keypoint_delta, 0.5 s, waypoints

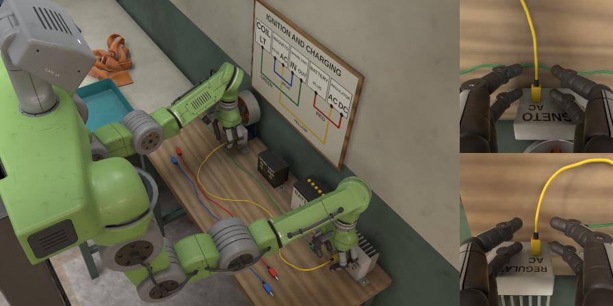R 275 1140 716, -5 100 -4, -55 0 83, 33, tips 19 -24 146, 18 25 146, -18 26 146, -18 -28 146. L -6 1141 1167, -2 100 -1, -51 0 86, 34, tips 18 25 146, 18 -25 147, -18 -26 146, -18 26 147. Base. Camera 1189, 0 72 70, 100 0 0

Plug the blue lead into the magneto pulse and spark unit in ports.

R416473465472500494530501521t500499499i500500500m500499500r500502500 L422472463480499479528499519t500500500i500500500m500501501r500500500 B500500500
